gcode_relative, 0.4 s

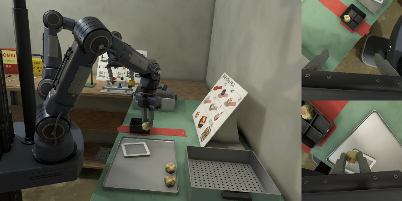R 433 -163 101, 1 0 -100, 43 -90 1, 28. L 410 175 214, 10 -46 -88, -98 -21 0, 110. Base. Camera 79 -1072 507, 35 89 -30, 93 -36 5

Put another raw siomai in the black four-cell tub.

T1 G91 G1 X-3.3 Y101.6 Z-3.0 A-0.1 B0.1 C-2.8 S26.4
T2 G91 G1 X0.0 Y0.3 Z-0.1
